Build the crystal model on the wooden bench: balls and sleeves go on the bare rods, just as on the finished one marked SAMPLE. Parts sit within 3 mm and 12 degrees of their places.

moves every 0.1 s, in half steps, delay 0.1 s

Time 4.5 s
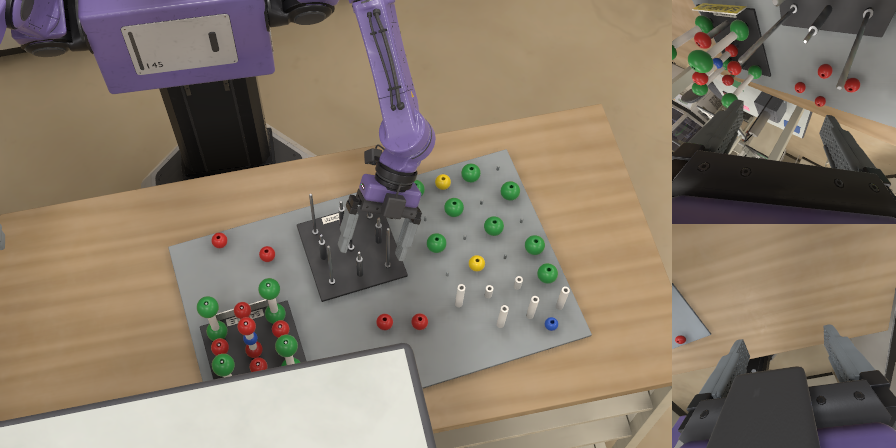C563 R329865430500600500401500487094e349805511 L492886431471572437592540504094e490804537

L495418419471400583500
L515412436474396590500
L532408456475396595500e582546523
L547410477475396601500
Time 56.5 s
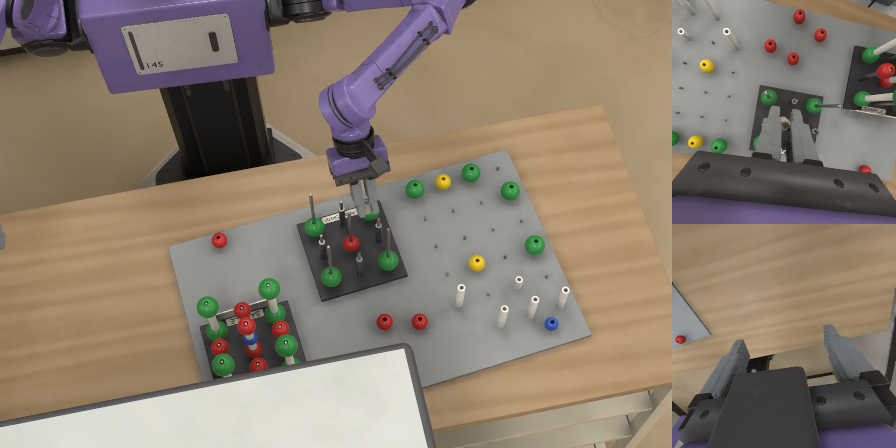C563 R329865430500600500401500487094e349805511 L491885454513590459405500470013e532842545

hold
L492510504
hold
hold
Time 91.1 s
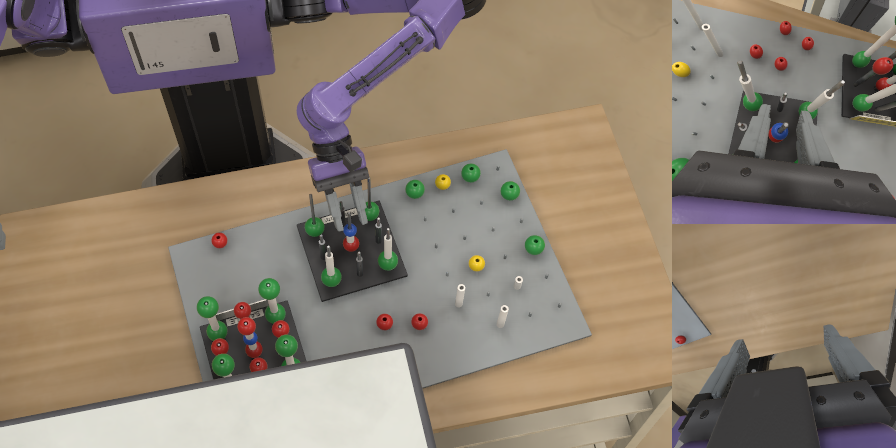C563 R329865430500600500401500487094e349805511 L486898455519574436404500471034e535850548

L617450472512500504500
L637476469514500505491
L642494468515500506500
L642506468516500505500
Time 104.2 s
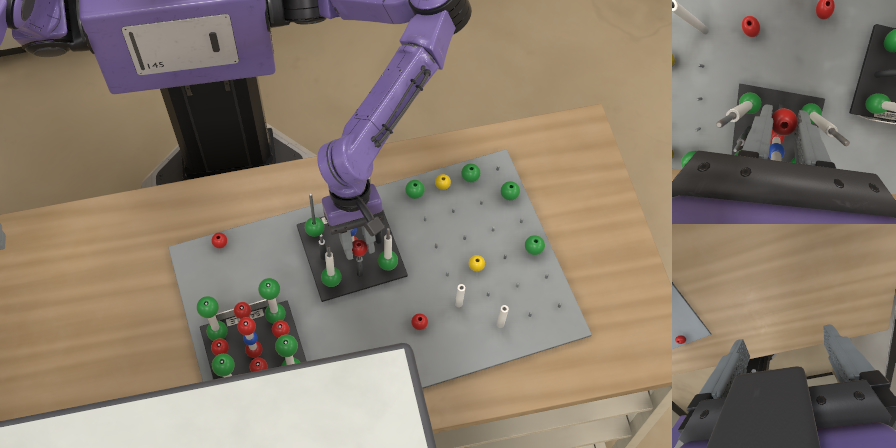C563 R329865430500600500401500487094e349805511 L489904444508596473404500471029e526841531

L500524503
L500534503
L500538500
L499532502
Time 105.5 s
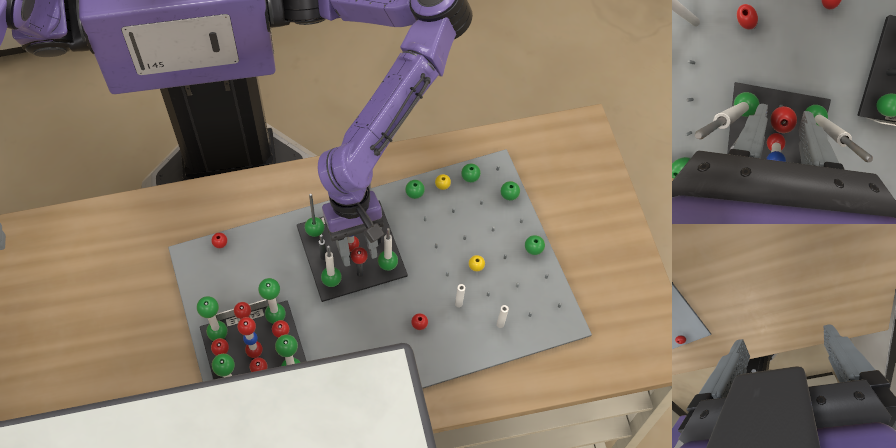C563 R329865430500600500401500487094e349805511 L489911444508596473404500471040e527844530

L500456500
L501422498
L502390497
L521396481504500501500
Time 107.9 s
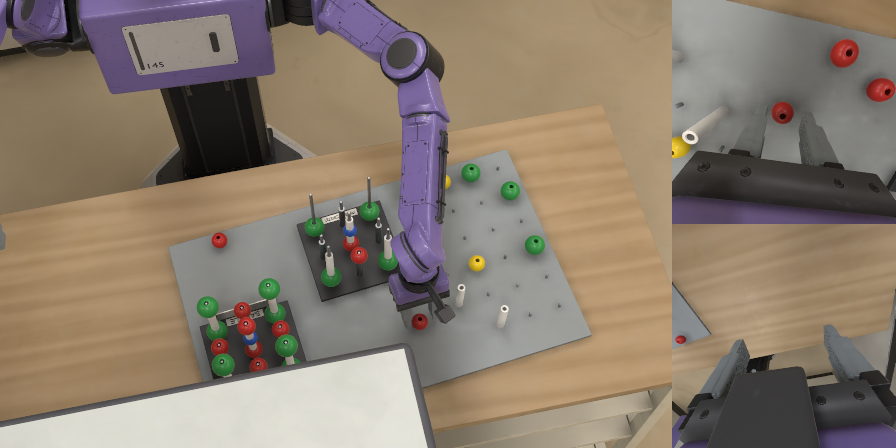C563 R329865430500600500401500487094e349805511 L516924419504599487404500471040e514854509

L503546500
L501538498
hold
hold
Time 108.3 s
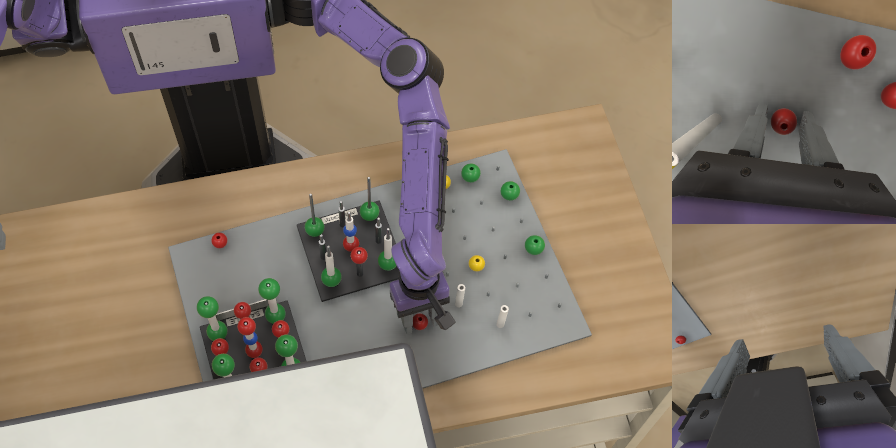C563 R330865430500600500401500487094e349805511 L516930419504599487404500471040e514857508

L499502502
hold
L500500500500500500481
hold
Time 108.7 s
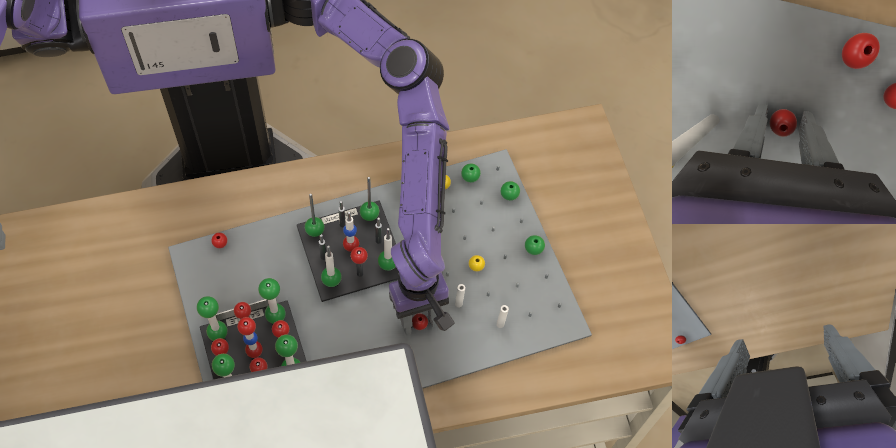C563 R329865430500600500401500487094e349805511 L516931419504599487404500471040e514858508

hold
hold
L500484500
L500458500
L500424503500500500490
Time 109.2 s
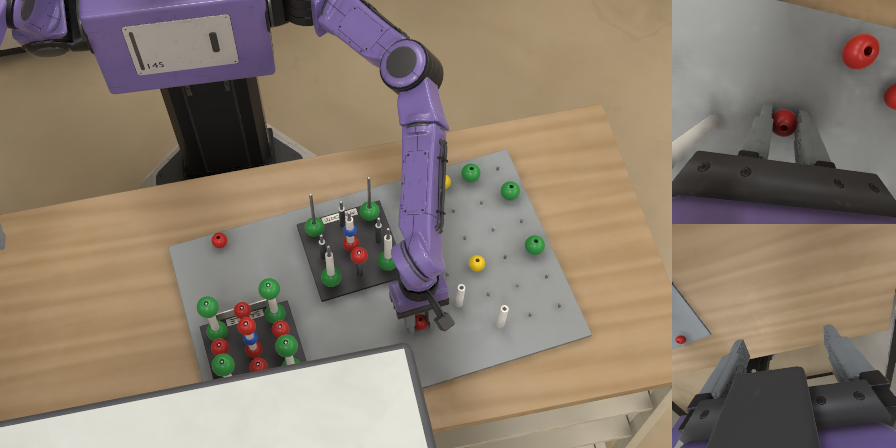C563 R329865430500600500401500487094e349805511 L516931419504599487404500471029e513858508

L499394504
L496372512
L491364523
L483366540
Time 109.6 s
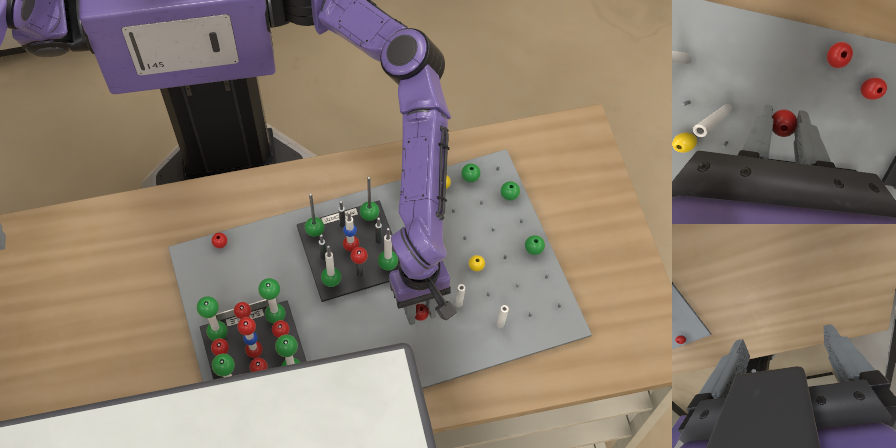C563 R329865430500600500401500487094e349805511 L516917419504599486404500471029e514851510

L475374558
L466386577
L460402595
L454422610
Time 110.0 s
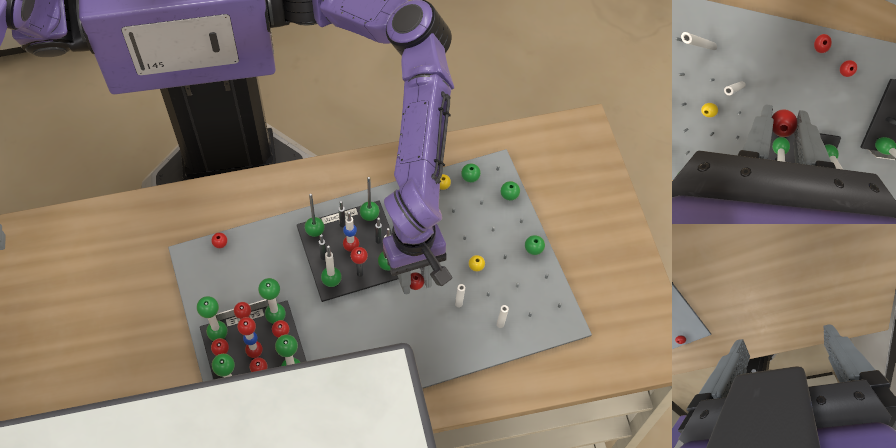C563 R329865430500600500401500487094e349805511 L513897426504599486404500471029e517841518

L449444621
L445472626
L445502629
L451538615
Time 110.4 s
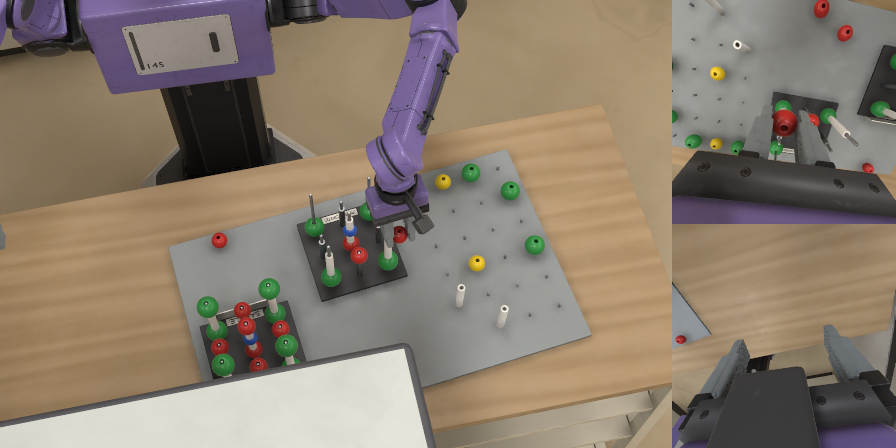C563 R329865430500600500401500487094e349805511 L505887444504599486404500471029e525836533

L460574592
L471596563
L484598535
L491576516
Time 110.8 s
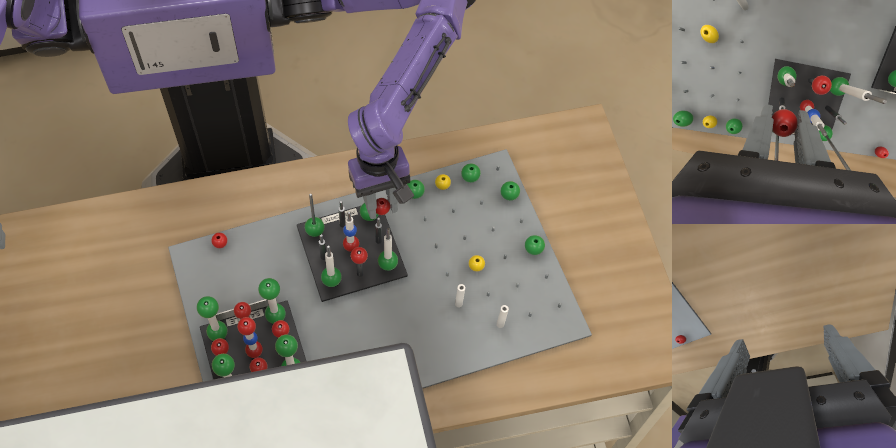C563 R329865430500600500401500487094e349805511 L499895459504599486404500471029e531842543

L496546505
L499520502
hold
hold
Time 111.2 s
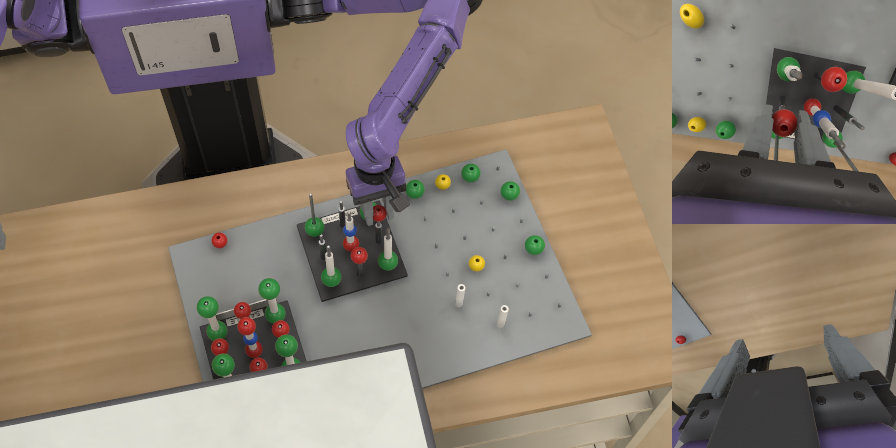C563 R329865430500600500401500487094e349805511 L498904461504599487404500471029e533845544

hold
L500502500
L502506501
L502514501
L502524501
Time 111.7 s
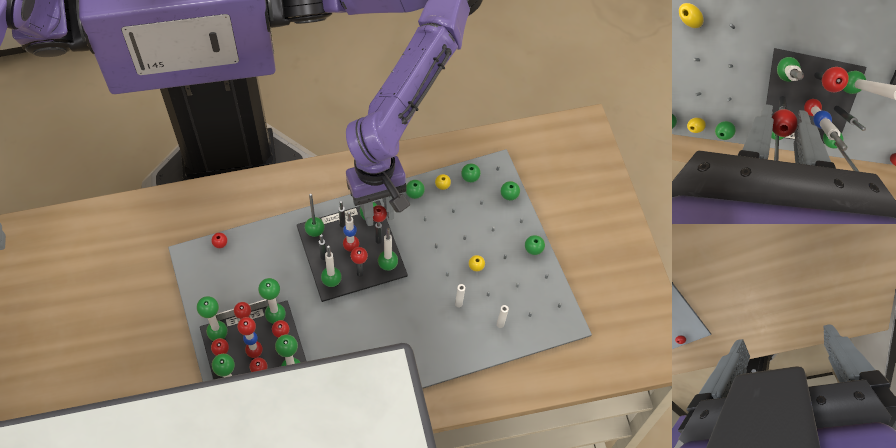C563 R329865430500600500401500487094e349805511 L498905461504599487404500471029e533845544

L499534502
L499538502
L499530502
L500518500
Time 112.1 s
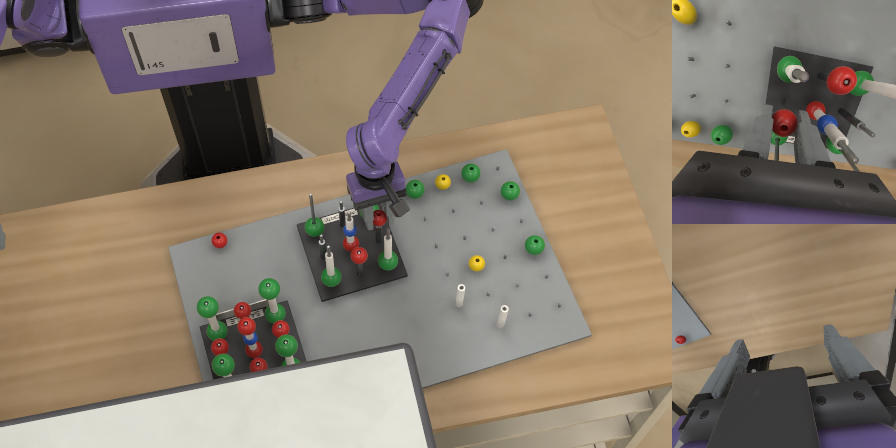C563 R329865430500600500401500487094e349805511 L498910461504599487404500471029e533847544

hold
hold
hold
L500500500500500500511
hold
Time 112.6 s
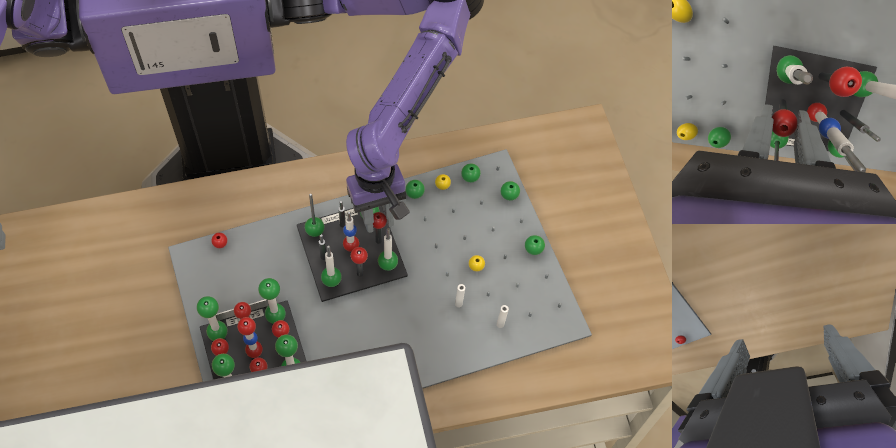C563 R329865430500600500401500487094e349805511 L498911461504599487404500471029e533847543

hold
hold
L500494500
L500470500
L500438500
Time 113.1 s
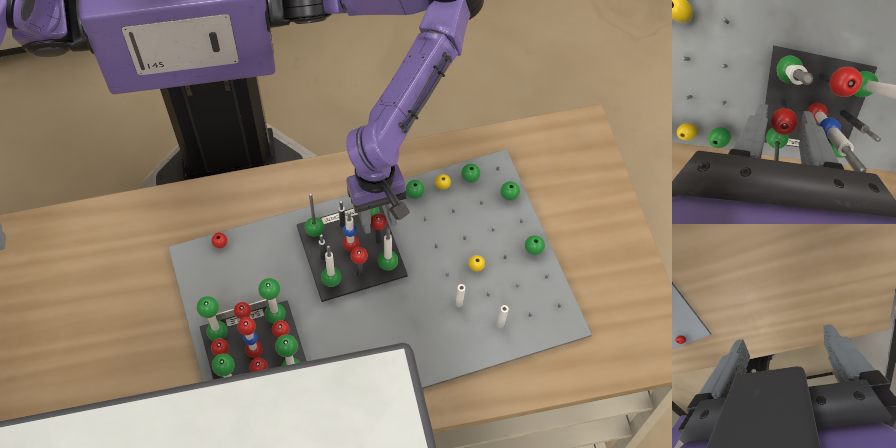C563 R329865430500600500401500487094e349805511 L498911461504599487404500471040e533847543

L500400500
L498378499
L496376482498498499500
L495392456494494498500
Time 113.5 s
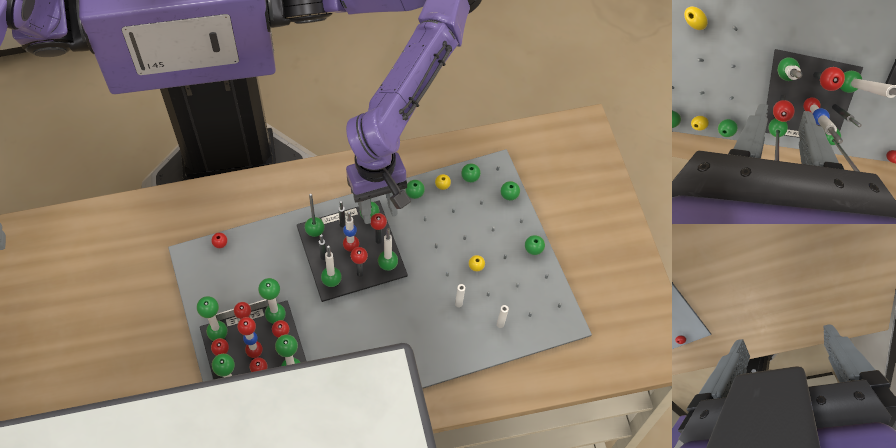C563 R329865430500600500401500487094e349805511 L498899461504599486404500471040e532844544

L492434420491490496500
L490474389486486495503
L488510367485486494500
L487530359482484494500
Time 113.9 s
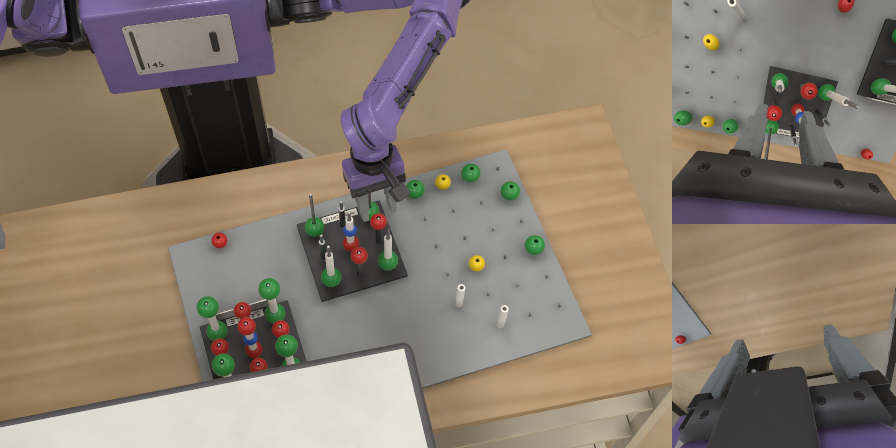C563 R329865430500600500401500487094e349805511 L497886452506598483406500467043e527836538

L486542356480484493500
L487550359480484493500
L487558362481484491500
L488566365481484491500
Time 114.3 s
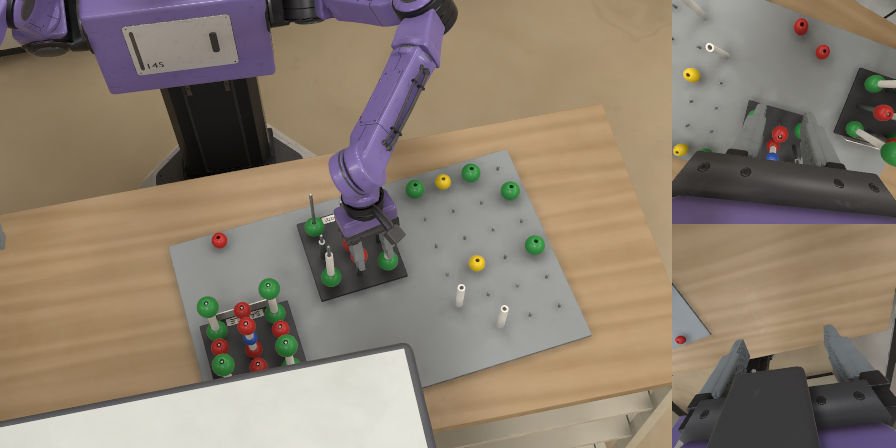C563 R329865430500600500401500487094e349805511 L495891430511596476409500459043e518836523

L489578370481484491500
L490588379481486491500
L492600392483488493500
L492608410486490492500
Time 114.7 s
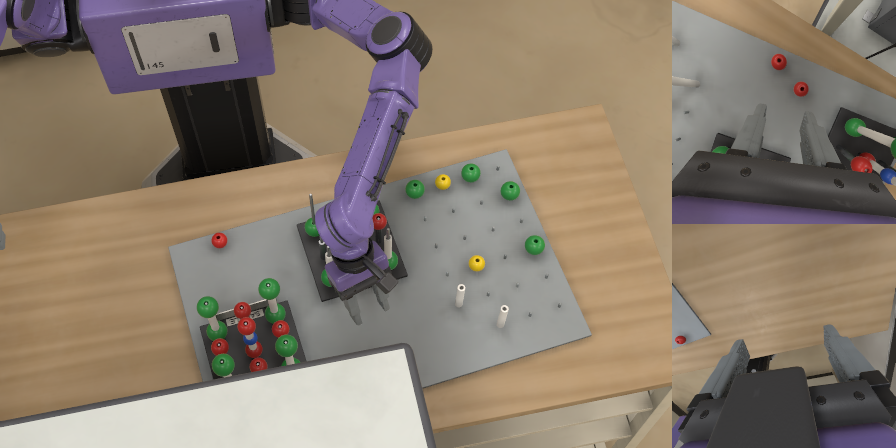C563 R329865430500600500401500487094e349805511 L493902410518593469413500451043e506843507

L494606436
L497594460
L500564480
L500536493
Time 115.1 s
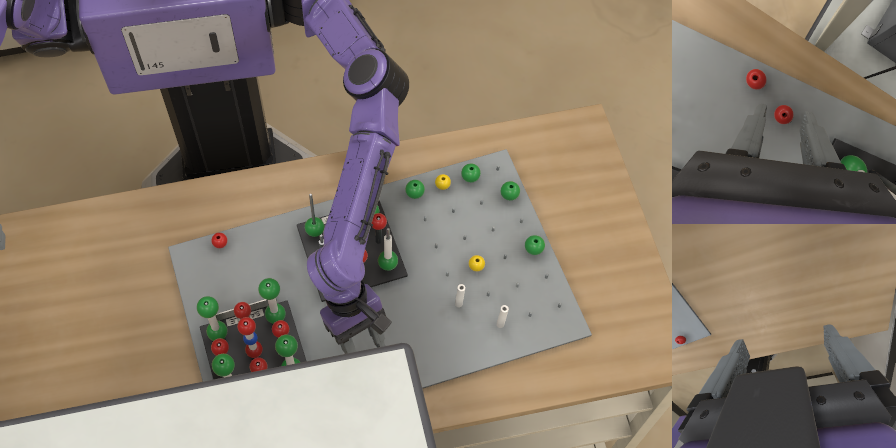C563 R329865430500600500401500487094e349805511 L492918398522591465415500447043e497853498

hold
hold
hold
hold
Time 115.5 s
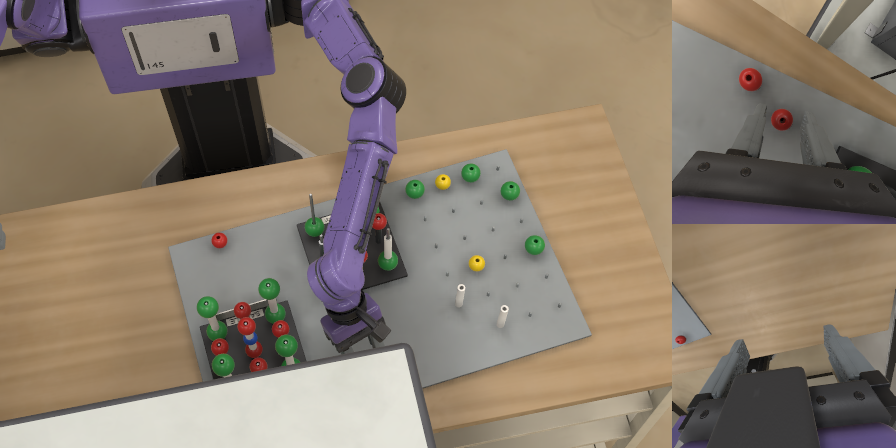C563 R329865430500600500401500487094e349805511 L492922397522591464415500447043e497856497

L500520500
L500538500
L500548500
L500546500
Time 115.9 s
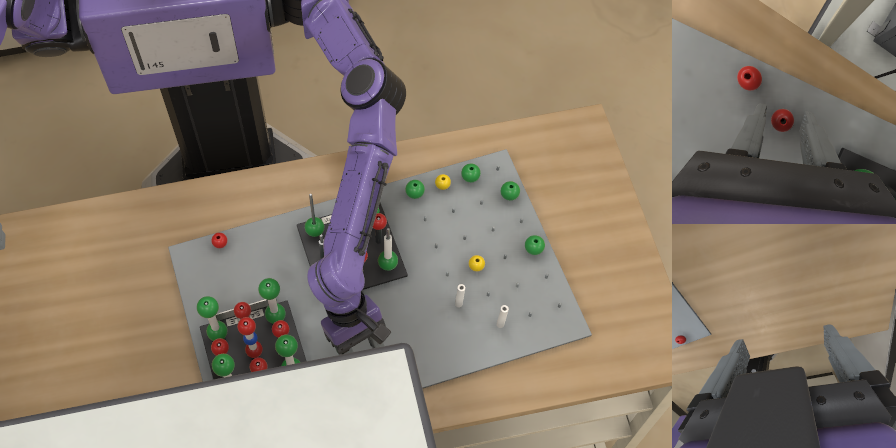C563 R329865430500600500401500487094e349805511 L492925397522591464415500447043e497857497

L500530500
hold
hold
hold
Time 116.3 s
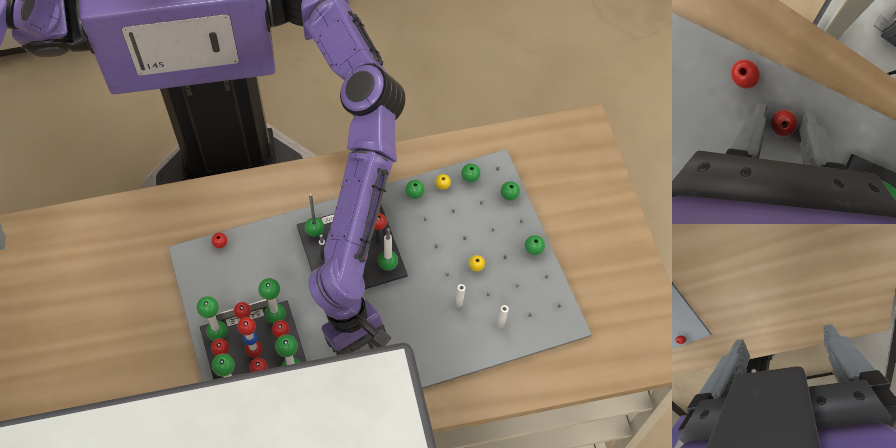C563 R329865430500600500401500487094e349805511 L492930397522591464415500447043e496860497

L500500500500500500478
hold
hold
hold
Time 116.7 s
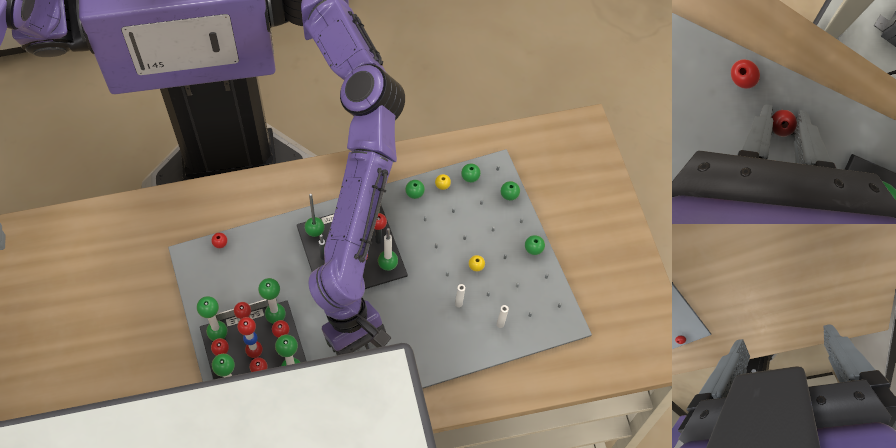C563 R329865430500600500401500487094e349805511 L492930397522591464415500447029e496860497

L500494500
L500472500
L499444502
L497410510
L496388522500498500500
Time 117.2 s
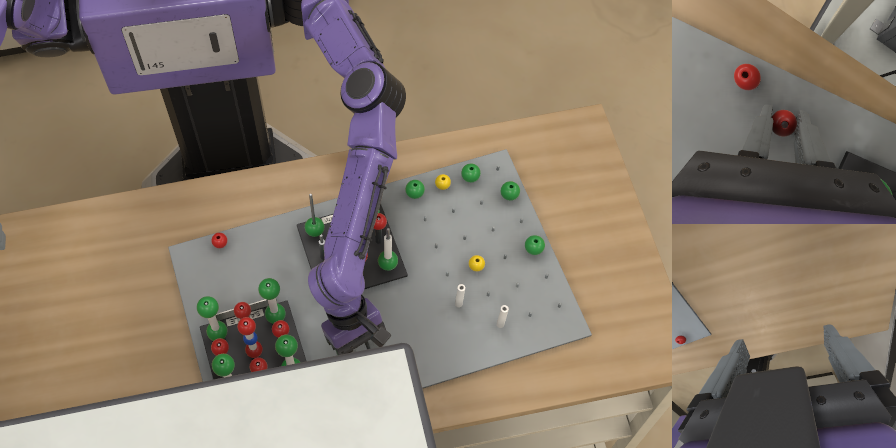C563 R329865430500600500401500487094e349805511 L492926397522591464415500447029e496858497

L496376539
L492376558
L489384576500496500500
L486396594
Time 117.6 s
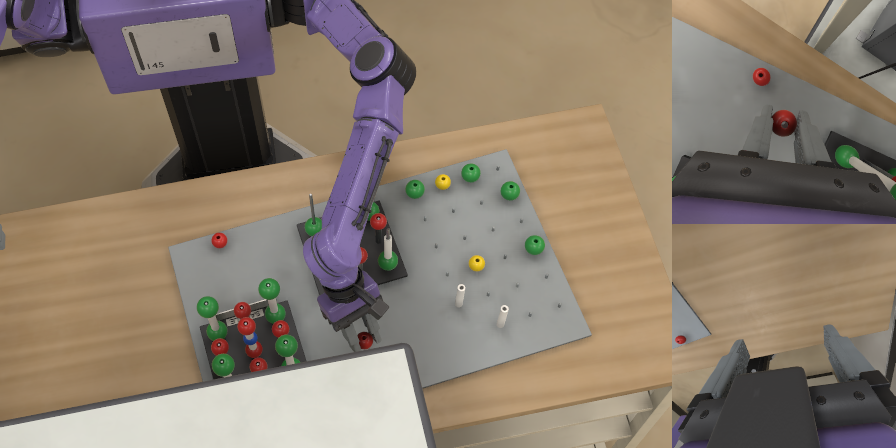C563 R329865430500600500401500487094e349805511 L491907403523590464415500447029e501848502

L484410607502496501500
L484424617502496501500
L482436626503494500500
L480448632503494500500
